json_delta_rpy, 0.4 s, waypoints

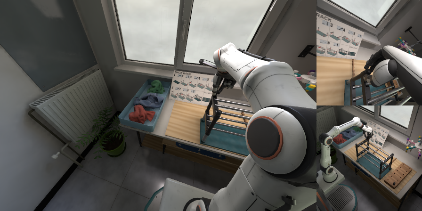R 688 -18 322, 0 -3 -100, 85 -53 2, 17, tips 20 44 177, 35 83 178, 8 83 178, -15 61 79, -31 59 72. Base. Camera 21 181 731, 70 21 -68, 29 -96 0

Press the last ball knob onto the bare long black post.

{"arm": {"position": {"x": -1.0, "y": -0.1, "z": 3.0}, "rotation": {"roll": 0.0, "pitch": 0.1, "yaw": 0.0}, "grip": 0.26, "thumb": {"thumb_x": 0.7, "thumb_y": -6.8, "thumb_z": 0.0}, "index": {"index_x": -1.0, "index_y": 11.5, "index_z": 0.0}, "middle": {"middle_x": 1.0, "middle_y": 12.0, "middle_z": -0.1}, "ring": {"ring_x": 0.3, "ring_y": -3.5, "ring_z": 10.4}, "little": {"little_x": 1.6, "little_y": -4.2, "little_z": 6.4}}, "base": {"forward": 0.0, "left": -0.1, "turn_left": 0.0}}
